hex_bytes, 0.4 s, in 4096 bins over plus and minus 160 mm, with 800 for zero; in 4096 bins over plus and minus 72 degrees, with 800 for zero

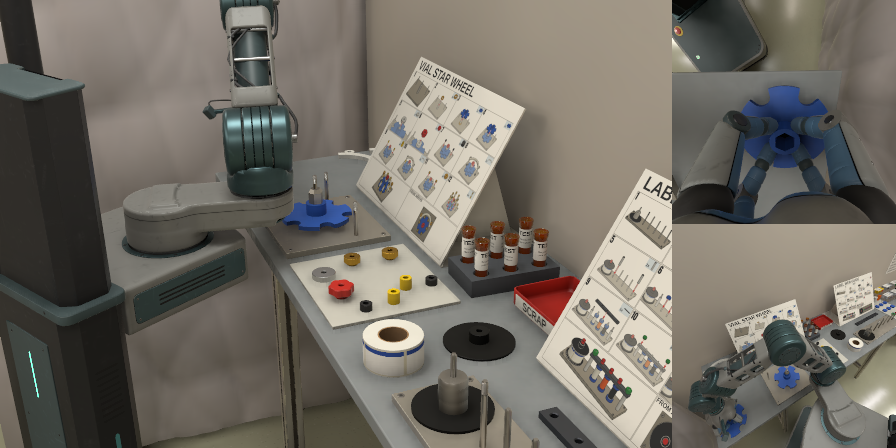R -194 658 1846, 0 100 0, 45 0 89, 32, tips 0 -24 157, 26 0 157, 0 27 158, -26 0 157. Base. Camera 687, -1 40 92, 100 4 0

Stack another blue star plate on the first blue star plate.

6636D266F800800800E4A8008008007F48007FC8007FD7FE80D8007FB800800800
